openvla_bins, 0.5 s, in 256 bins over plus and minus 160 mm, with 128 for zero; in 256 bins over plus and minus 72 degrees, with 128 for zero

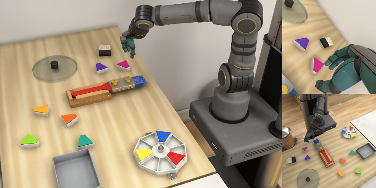R -44 -153 1346, 1 78 62, -45 -55 70, 35, tips 13 16 104, 18 63 105, 3 64 105. Base. Camera 843, 0 -78 -63

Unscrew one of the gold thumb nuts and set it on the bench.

113 138 114 128 155 150 118 128 128 128 128 128 128 128 128 128 128 128 128
